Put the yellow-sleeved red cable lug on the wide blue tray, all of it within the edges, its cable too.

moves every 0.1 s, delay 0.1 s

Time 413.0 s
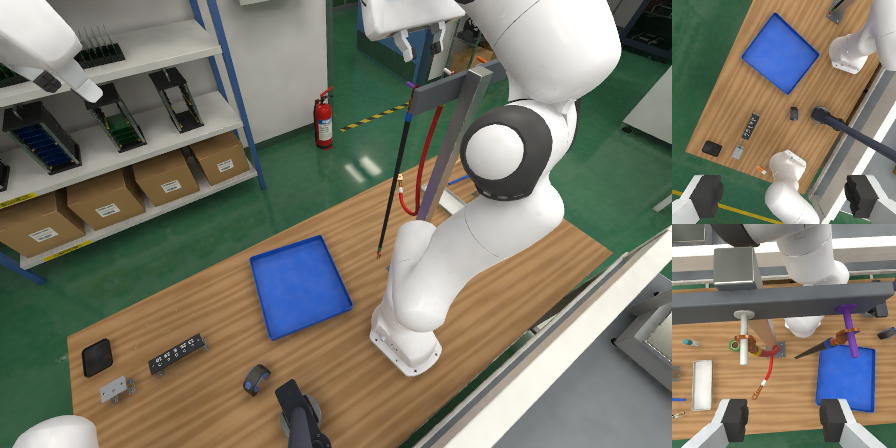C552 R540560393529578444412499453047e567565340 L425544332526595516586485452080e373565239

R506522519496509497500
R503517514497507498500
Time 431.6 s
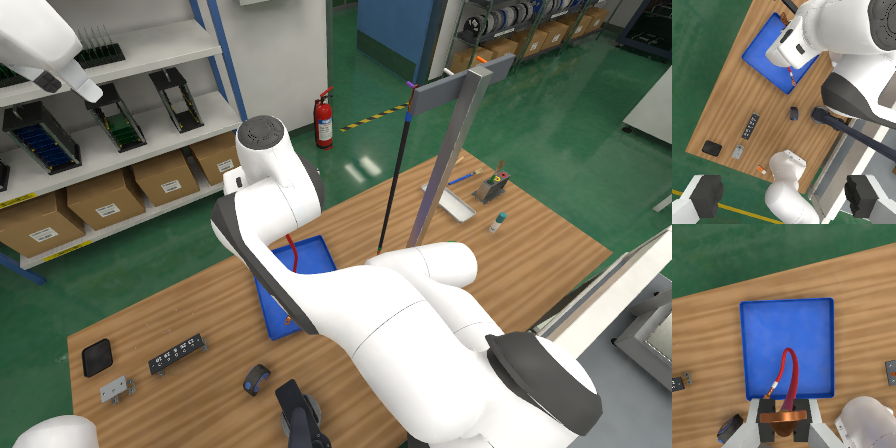C552 R463633369487593534594500534011e545600259 L425544332526595516586485452080e373565239

hold
hold
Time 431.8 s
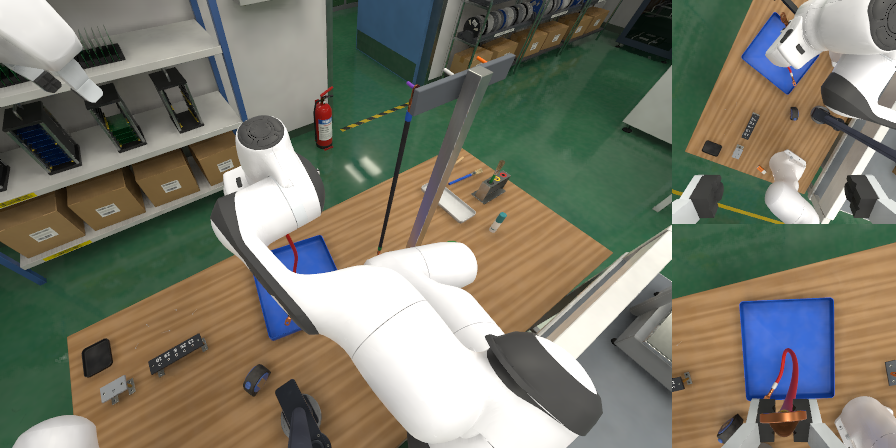C552 R463633369487593534594500534011e545600259 L425544332526595516586485452080e373565239

hold
hold
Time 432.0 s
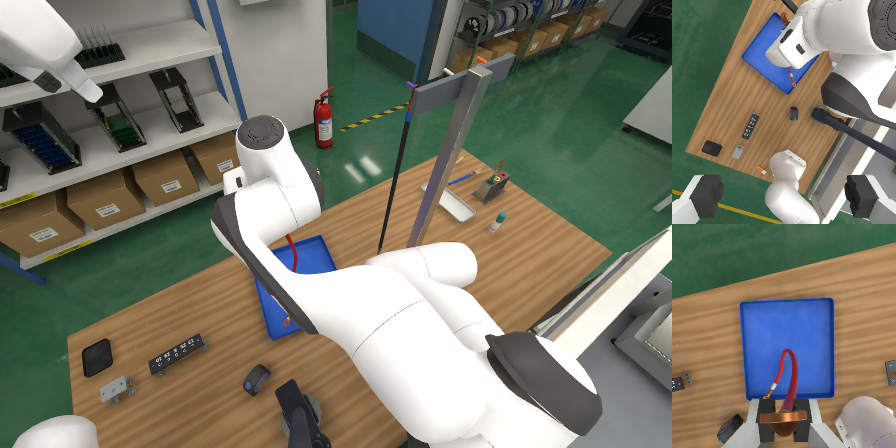C552 R463633369487593534594500534011e545600259 L425544332526595516586485452080e373565239

hold
hold
